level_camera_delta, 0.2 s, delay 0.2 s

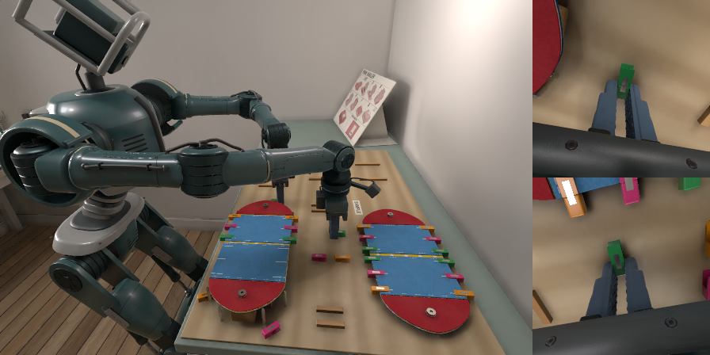R 140 476 609, 0 100 0, -12 0 -99, 11. L 13 476 780, 0 100 0, -2 0 100, 11. Base. Camera 494, -3 45 89, 100 7 0

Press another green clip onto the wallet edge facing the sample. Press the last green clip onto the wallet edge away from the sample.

R471453520500500500489 L520457548500503500489
